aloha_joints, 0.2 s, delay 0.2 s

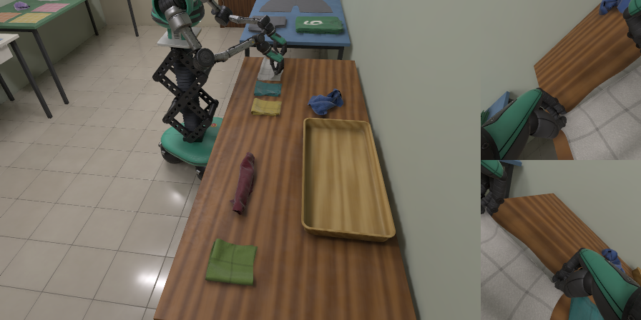R joints 33 22 -45 93 13 -69 39, 542 -77 824, 1 0 -100, 99 11 1, 0, tips 13 41 125, 23 47 124, 4 52 126, -13 47 122, -27 49 110. L joints 30 28 -38 94 19 -66 32, 548 140 823, 0 0 -100, -99 11 0, 0, tips 16 -47 121, 22 -57 126, 4 -53 124, -13 -50 122, -28 -53 109. Torso joints 300. Base. Camera 606 -1825 1680, -13 74 -66, 99 14 -3
[0.529, 0.496, -0.667, 1.646, 0.335, -1.153, 0.564, 0.00, 0.016, -0.047, 0.121, 0.022, -0.057, 0.126, 0.004, -0.053, 0.124, -0.013, -0.050, 0.122, -0.028, -0.053, 0.109, 0.580, 0.392, -0.777, 1.626, 0.233, -1.202, 0.675, 0.00, 0.013, 0.041, 0.125, 0.023, 0.047, 0.124, 0.004, 0.052, 0.126, -0.013, 0.047, 0.122, -0.027, 0.049, 0.110, 0.300, 0.000, 0.000, 0.000]

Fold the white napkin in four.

[0.533, 0.490, -0.669, 1.629, 0.333, -1.143, 0.560, 0.00, 0.017, -0.060, 0.115, 0.020, -0.043, 0.120, 0.005, -0.050, 0.123, -0.013, -0.051, 0.122, -0.028, -0.053, 0.109, 0.582, 0.388, -0.778, 1.609, 0.233, -1.190, 0.672, 0.00, 0.018, 0.066, 0.114, 0.020, 0.036, 0.119, 0.005, 0.045, 0.122, -0.013, 0.048, 0.122, -0.027, 0.050, 0.110, 0.300, 0.000, 0.000, 0.000]
